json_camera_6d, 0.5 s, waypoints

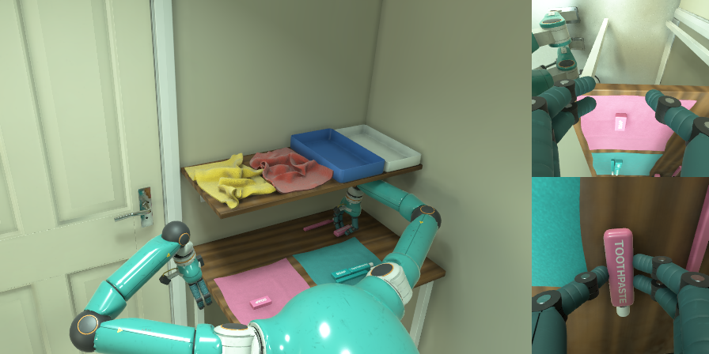R 302 200 1907, -14 81 57, -58 -53 61, 22, tips 0 -19 145, 12 19 146, -12 20 146. L -188 337 1402, 18 80 57, -47 -44 77, 49, tips 0 34 145, 12 -32 147, -12 -32 147. Base. Camera 1069, 4 -89 -46
{"right": {"position": [0.302, 0.200, 1.907], "rotation": [-0.799, 0.248, -0.548, -0.585, -0.534, 0.611], "gripper": 0.022, "thumb": [0.000, -0.019, 0.145], "index": [0.012, 0.019, 0.146], "middle": [-0.012, 0.020, 0.146]}, "left": {"position": [-0.188, 0.337, 1.402], "rotation": [-0.866, 0.404, -0.295, -0.466, -0.436, 0.770], "gripper": 0.049, "thumb": [0.000, 0.034, 0.145], "index": [0.012, -0.032, 0.147], "middle": [-0.012, -0.032, 0.147]}, "base": [0.000, 0.000, 0.000]}

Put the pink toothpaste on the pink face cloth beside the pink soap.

{"right": {"position": [0.168, 0.252, 1.761], "rotation": [-0.829, 0.080, -0.553, -0.441, -0.701, 0.560], "gripper": 0.008, "thumb": [0.000, -0.011, 0.142], "index": [0.012, 0.013, 0.144], "middle": [-0.012, 0.015, 0.145]}, "left": {"position": [-0.188, 0.337, 1.402], "rotation": [-0.866, 0.404, -0.295, -0.466, -0.436, 0.770], "gripper": 0.050, "thumb": [0.000, 0.034, 0.145], "index": [0.012, -0.033, 0.146], "middle": [-0.012, -0.033, 0.146]}, "base": [0.000, 0.000, 0.000]}
